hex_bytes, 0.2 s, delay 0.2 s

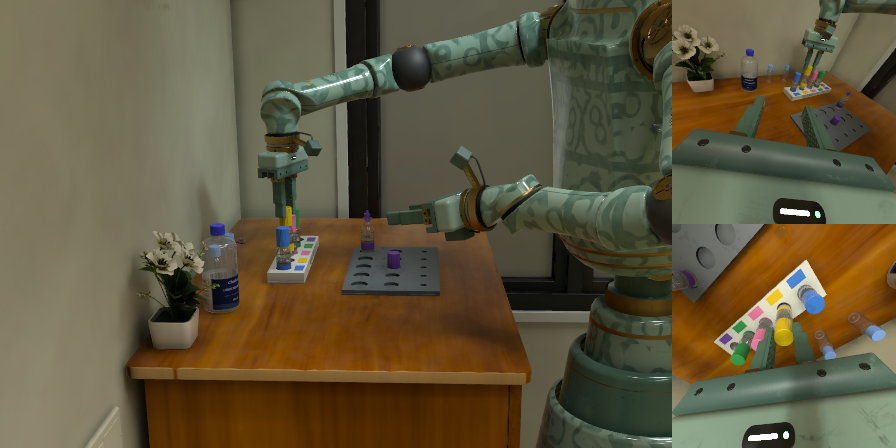R -109 393 1643, 1 100 0, -50 1 -86, 24. L 106 329 1327, -75 20 62, 64 0 77, 52. Base. Camera 520, -1 25 97, 100 2 0

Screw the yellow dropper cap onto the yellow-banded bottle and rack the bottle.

800800800800800800E04800800800800800800864800800800
